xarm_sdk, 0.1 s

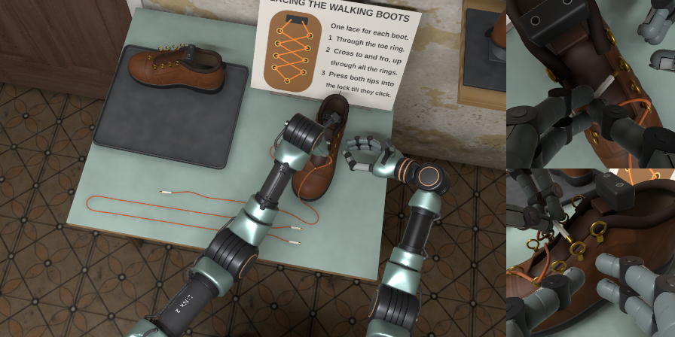R 748 -59 872, 27 85 -45, 93 -35 -10, 9, tips 0 -14 146, 12 12 147, -12 12 146. L 730 26 891, 38 -14 -91, -56 -82 -11, 0, tips 0 6 147, 12 -6 148, -12 -5 148. Base. Camera 142 16 2144, 35 11 -93, 32 -95 1
right.set_servo_cartesian([748.2, -59.2, 872.3, -167.7, -62.4, 58.6])
right.set_gripper_position(59)
right.move_thumb(0.0, -13.6, 145.6)
right.move_index(11.5, 12.4, 147.0)
right.move_middle(-11.5, 12.3, 146.5)
left.set_servo_cartesian([730.5, 26.0, 890.8, -173.4, -23.0, -36.8])
left.set_gripper_position(0)
left.move_thumb(0.0, 6.1, 146.5)
left.move_index(11.5, -5.9, 147.7)
left.move_middle(-11.5, -5.0, 147.6)
base.move(0.0, 0.0, 0.0)

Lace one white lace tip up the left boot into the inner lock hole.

right.set_servo_cartesian([748.0, -55.5, 872.5, -168.6, -62.0, 59.9])
right.set_gripper_position(58)
right.move_thumb(0.0, -13.7, 145.6)
right.move_index(11.5, 12.6, 147.1)
right.move_middle(-11.5, 11.8, 146.5)
left.set_servo_cartesian([731.5, 20.4, 888.6, -174.8, -23.4, -35.5])
left.move_thumb(0.0, -0.9, 143.4)
left.move_index(11.5, 0.5, 145.2)
left.move_middle(-11.5, 0.0, 145.3)
base.move(0.0, -0.2, 0.0)
